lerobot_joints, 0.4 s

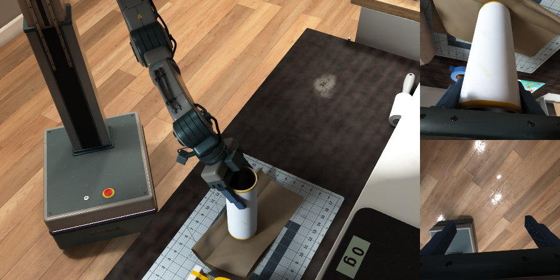R joints 45 23 68 18 -115 -9, 685 -464 268, 0 0 -100, 0 -100 0, 110. L joints 44 11 54 -18 -75 -130, 792 465 180, 33 47 -82, -82 57 0, 74. Torso joints 855. Camera 1461 294 1141, -66 10 -75, 22 97 -6
{"right_j1.pos": 45.3, "right_j2.pos": 23.5, "right_j3.pos": 68.4, "right_j4.pos": 18.0, "right_j5.pos": -114.9, "right_j6.pos": -9.4, "right_grip.pos": 100, "left_j1.pos": 43.9, "left_j2.pos": 11.5, "left_j3.pos": 54.3, "left_j4.pos": -18.1, "left_j5.pos": -75.0, "left_j6.pos": -130.2, "left_grip.pos": 68, "t1.pos": 854.6}

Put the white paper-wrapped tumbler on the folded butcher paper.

{"right_j1.pos": 45.3, "right_j2.pos": 23.5, "right_j3.pos": 68.4, "right_j4.pos": 18.0, "right_j5.pos": -114.9, "right_j6.pos": -9.4, "right_grip.pos": 100, "left_j1.pos": 43.7, "left_j2.pos": 11.6, "left_j3.pos": 54.4, "left_j4.pos": -18.0, "left_j5.pos": -75.0, "left_j6.pos": -130.2, "left_grip.pos": 54, "t1.pos": 854.6}
